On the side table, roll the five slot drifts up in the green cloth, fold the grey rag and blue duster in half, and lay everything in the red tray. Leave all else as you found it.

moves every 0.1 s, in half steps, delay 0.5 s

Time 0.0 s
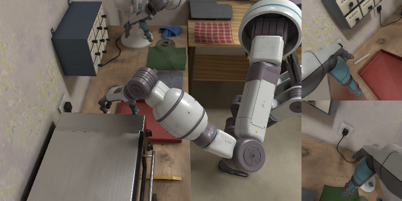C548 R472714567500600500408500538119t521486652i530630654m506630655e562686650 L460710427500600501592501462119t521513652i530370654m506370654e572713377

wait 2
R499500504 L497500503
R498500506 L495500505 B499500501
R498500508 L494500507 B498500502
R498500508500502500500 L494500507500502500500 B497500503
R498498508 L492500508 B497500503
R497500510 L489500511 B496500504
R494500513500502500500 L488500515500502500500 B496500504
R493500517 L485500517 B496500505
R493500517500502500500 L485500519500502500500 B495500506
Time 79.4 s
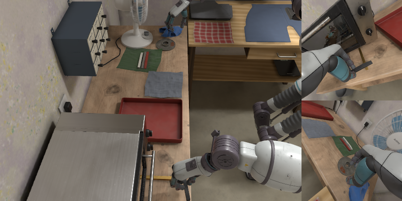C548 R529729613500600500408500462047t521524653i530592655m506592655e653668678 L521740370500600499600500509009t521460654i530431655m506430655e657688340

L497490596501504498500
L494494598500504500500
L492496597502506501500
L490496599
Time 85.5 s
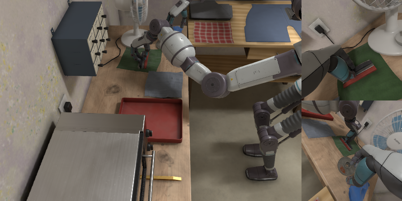C548 R529729613500600500408500462047t521524653i530592655m506592655e653668678 L474749570499600500599501487009t521459654i529431655m505430655e565719472

hold
hold
hold
Lt501490498i500507498m500503499
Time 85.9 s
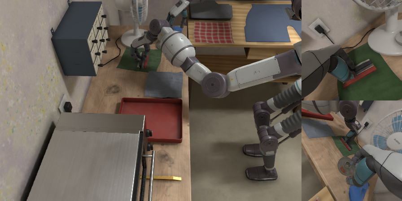C548 R529729613500600500408500462047t521524653i530592655m506592655e653668678 L474749570499600500599501487009t521459654i529431655m505430655e565719472

Lt501500500i500501500m500501500
Lt500501500i500499500m500499500
L500500500
Lt500500499i500499500m500499500
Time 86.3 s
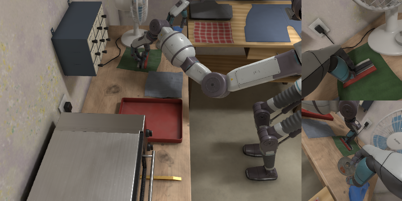C548 R529729613500600500408500462047t521524653i530592655m506592655e653668678 L474749570499600500599501487009t521459654i529431655m505430655e565719472

Li500499500m500498500
Lt500504499i500495499m500494499
Lt500508500i500487499m500490499
Lt500506500i500490499
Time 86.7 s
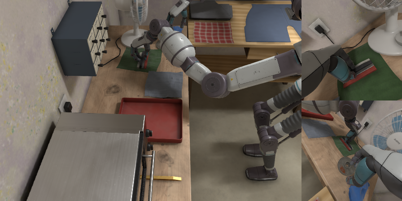C548 R529729613500600500408500462047t521524653i530592655m506592655e653668678 L474749570499600500599500487013t521462654i529429655m505429655e565719472

Lt500501500i501495500m501496500
Lt500497500
hold
Li500501500
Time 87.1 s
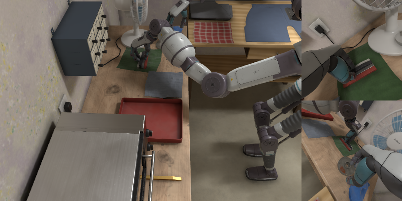C548 R529729613500600500408500462047t521524653i530592655m506592655e653668678 L474749570499600500599501487022t521465653i529424654m505423654e565719472

hold
hold
hold
hold
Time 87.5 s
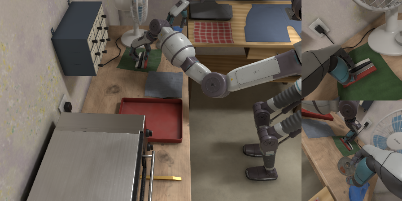C548 R529729613500600500408500462047t521524653i530592655m506592655e653668678 L474749570499600500599500487026t521465653i530419654m506419654e565719472

hold
L502498501500502500500t500504500i500496500m500496500
L504496501t500507500i500492500m500492500
L506496502t500510500i500490500m500490500
L506496502501500498500t500511500i500489500m500489500
L504498501t500511500i500489500m500489500
L504500501t500511500i500489500m500489500
Lt500511500i500489500m500489500
L501500502t500509500i500492500m500492500
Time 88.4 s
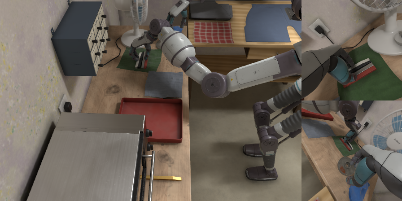C548 R529729613500600500408500462047t521524653i530592655m506592655e653668678 L475749570499600500599501486036t521470653i530414654m506414654e565719471

hold
hold
hold
hold
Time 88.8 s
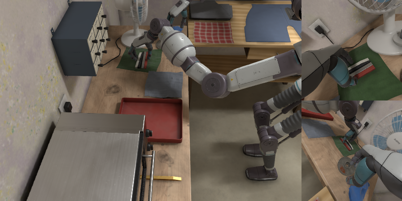C548 R529729613500600500408500462047t521524653i530592655m506592655e653668678 L476749570500600500599500486064t521483653i530400654m506400654e565720471

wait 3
L500502500
L500506500
L500508500
L500508500
L500508500
L502510501
